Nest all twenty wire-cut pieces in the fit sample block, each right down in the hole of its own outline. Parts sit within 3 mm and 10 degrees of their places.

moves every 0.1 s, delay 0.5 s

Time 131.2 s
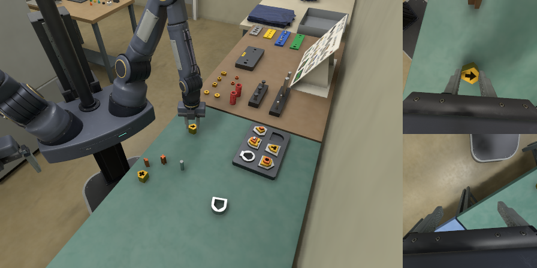C547 R372645343500600500583500555110e324556397 L489696444500600500600500494035e474563465

L554490460499511500500
L557497459499512499500
L555499461500512499500
L554500461500512499500
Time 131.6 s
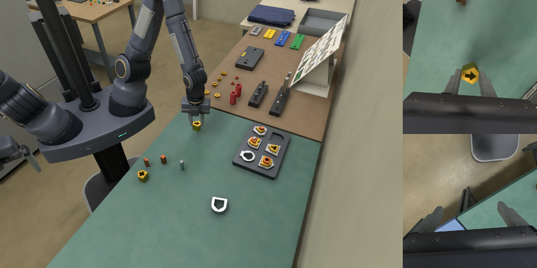C547 R372645343500600500583500555110e324556397 L496686439500600500599500488035e470561470

L554501461499511499500
L547504466499509499500
L535507475499507499500
L521507485499505499500
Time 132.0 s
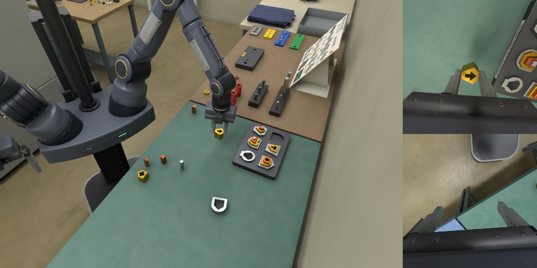C547 R373645343500600500583500555110e324556397 L520682422499600500596501472035e479567462

L508503495
L502501499
hold
hold
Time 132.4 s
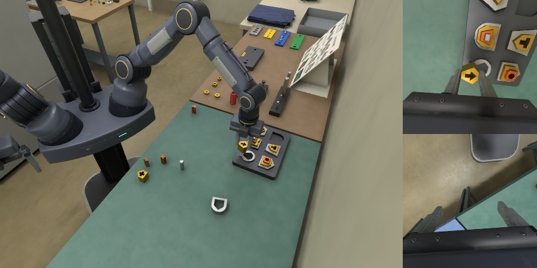C547 R373645343500600500583500555110e324556397 L541684406499600500591501458035e491580451

L499498501
hold
L499499501
L500501502
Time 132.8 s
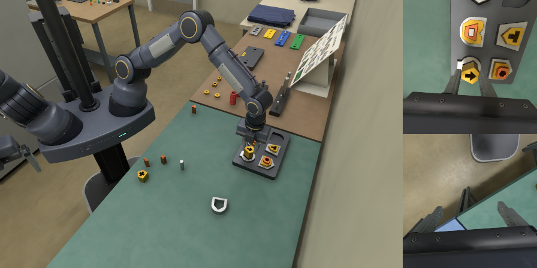C547 R372645343500600500583500555110e324556397 L545686403500600499589500455035e495585448

L500502502
L499503500
L498504499
L499504500
L499502501
L499500501
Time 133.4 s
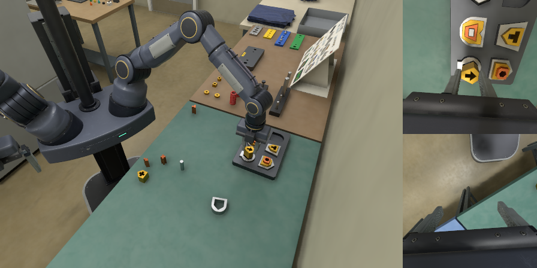C547 R373645343500600500583500555110e324556397 L545686404500600500589500455035e495585448

hold
hold
L499503501
L499506501
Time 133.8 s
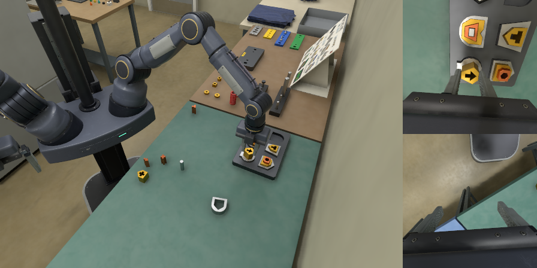C547 R373645343500600500583500555110e324556397 L545688403500600500589500455035e496586447

L499508501
L499508501
L499506501
L499503501501500500510
L499501501501500500508
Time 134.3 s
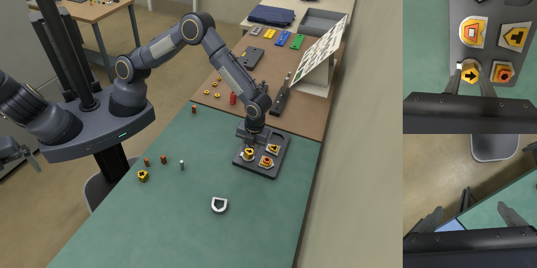C547 R373645343500600500583500555110e324556397 L545690403500600499589500455035e496587447

L499500500500500500500
hold
hold
hold
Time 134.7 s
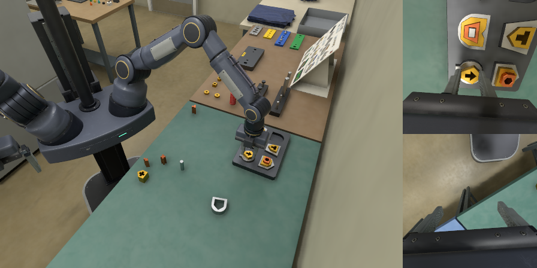C547 R373645343500600500583500555110e324556397 L545693403500600499589500455035e497589446

L499497501
L499488501
L498479500500500500492
L489478499
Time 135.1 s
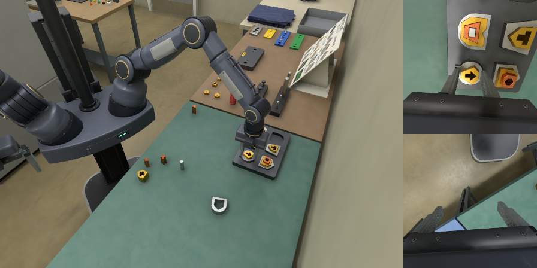C547 R372645343500600500583500555110e324556397 L545694403500600500589500455043e497589446

L477481499
L458488498
L442495497500501500500
L434498496
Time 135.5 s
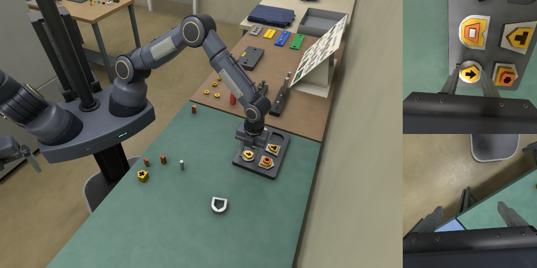C547 R373645343500600500583500555110e324556397 L545691404500600500589500455043e497588446

L432499496500501500500
L432500496500502500500
L432500497
L432499497500501501500
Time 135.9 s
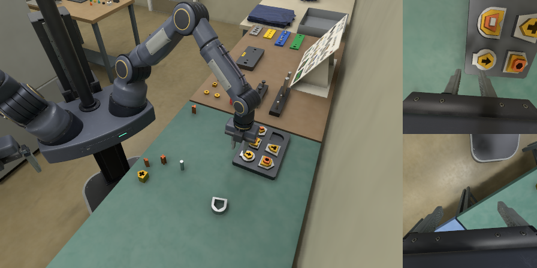C547 R373645343500600500583500555110e324556397 L531684403500600500589500455035e490580449

L432499496500501501500
L433499496
L431499496500501500500
L434501497500501500500
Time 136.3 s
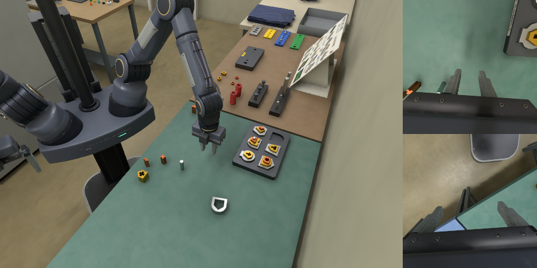C547 R372645343500600500583500555110e324556397 L502685401501600500588499453035e479570449

L437503497500501501500
L450506498500501501500
L465508498
L482507499
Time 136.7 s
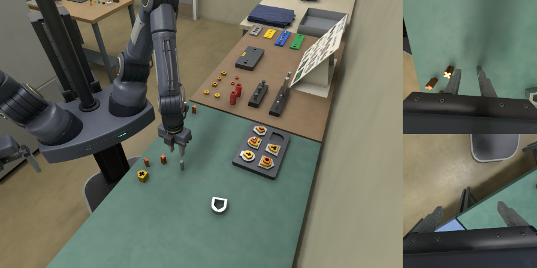C547 R372645343500600500583500555110e324556397 L472684399501600500588499452035e469564447

L495503500
L500501501
hold
hold
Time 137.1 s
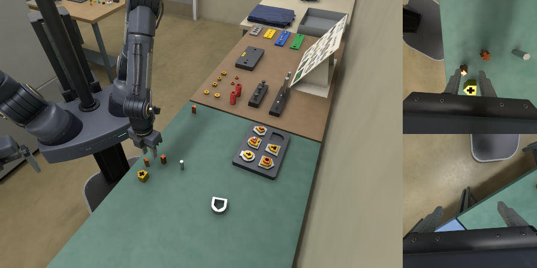C547 R372645343500600500583500555110e324556397 L448686397501600500587499451035e459562440

hold
hold
hold
L501500502
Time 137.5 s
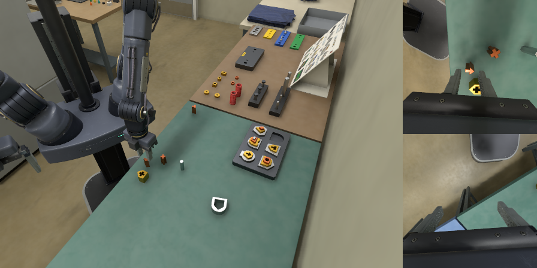C547 R372645343500600500583500555110e324556397 L446688397500600500587500451035e457562436

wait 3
L500505500
L499511500
L499513500
L499510501500501500465
L500505501
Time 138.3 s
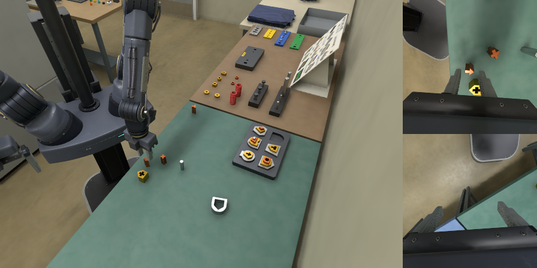C547 R372645343500600500583500555110e324556397 L446688397500600500587500451035e457562436

hold
hold
hold
hold
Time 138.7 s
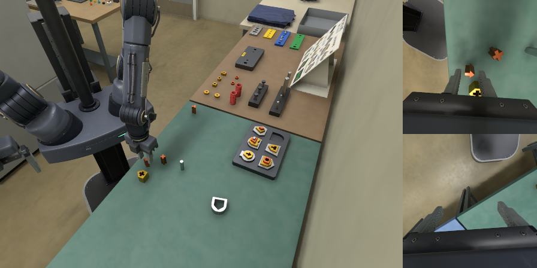C547 R372645343500600500583500555110e324556397 L446692397500600500587500450035e456564432

L500497501
L501484501
L505470501
L521462503500499500500
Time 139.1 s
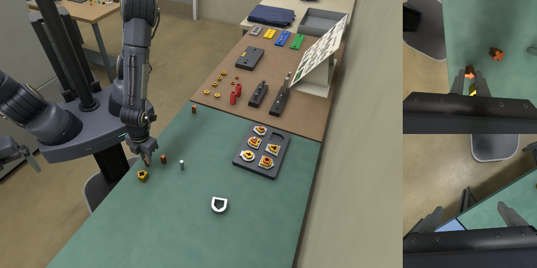C547 R372645343500600500583500555110e324556397 L446693397500600500587500450020e456565431

L539462504
L555475504500499500500
L565490504500499500500
L568499505500499500500
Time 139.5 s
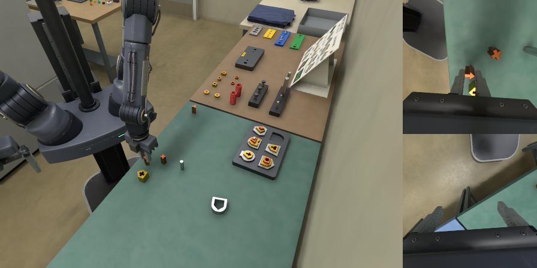C547 R372645343500600500583500555110e324556397 L446689397500600500587500450020e457564434

L568500506500499499500
L567500506500499499500
L567500505500499499500
L569499505500498499500
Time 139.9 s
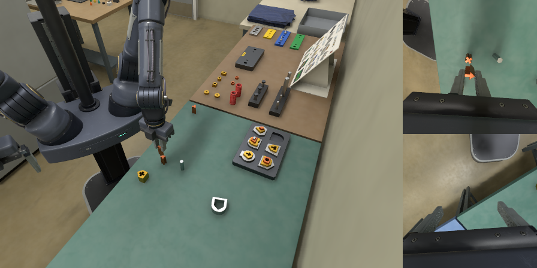C547 R372645343500600500583500555110e324556397 L465676398500600500587500451020e463560451

L569499505
L567500505
L566500505499499499500
L563502505
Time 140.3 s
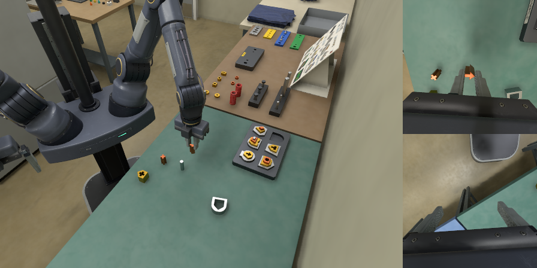C547 R372645343500600500583500555110e324556397 L494676400499600500588500452020e472563453

L554504504500499500500
L536508503
L518511501500499499500
L506509500
